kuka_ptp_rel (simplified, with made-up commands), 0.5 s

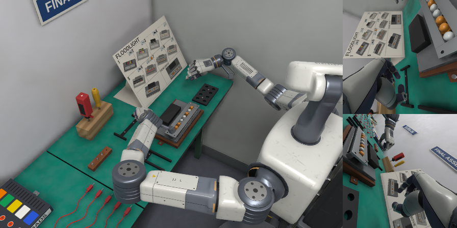R joints 41 36 -12 64 104 -69 -96, 687 -302 101, 56 38 -74, 12 84 53, 15, tips 15 26 124, 15 68 125, 6 44 74, -10 40 66, -21 39 59. L joints 88 33 -104 93 46 -37 21, 667 73 74, 43 16 -89, -54 83 -11, 7, tips 18 -31 106, 18 -62 108, 6 -43 74, -10 -40 66, -21 -39 59. Torso joints 619. Base. Camera -15 653 1068, 45 -52 -72, -75 -66 0

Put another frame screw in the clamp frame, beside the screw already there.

R: PTP_REL {A1 0.08, A2 0.08, A3 -0.02, A4 0.18, A5 -0.03, A6 -0.01, A7 0.25}
R: GRIP(14.4)
L: PTP_REL {A1 -0.75, A2 9.51, A3 -0.76, A4 -1.72, A5 -2.87, A6 2.92, A7 0.74}
L: GRIP(7.1)
SET_torso({t1 -1.6})
